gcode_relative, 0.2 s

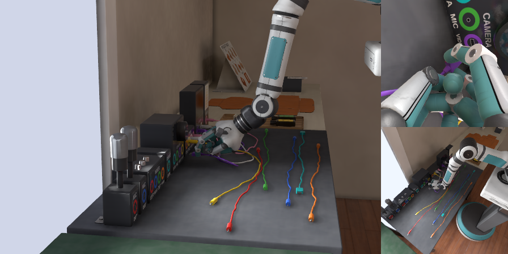R 664 211 35, 76 -4 -65, 16 -96 25, 27, tips 0 23 115, 17 -11 145, 7 17 145, 19 -13 95, 24 8 73. Base. Camera 359 1984 519, 19 -96 -21, -98 -19 0

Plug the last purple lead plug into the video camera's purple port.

G91 G1 X3.4 Y0.1 Z-0.1 A0.2 B-0.5 C0.0 S25.8
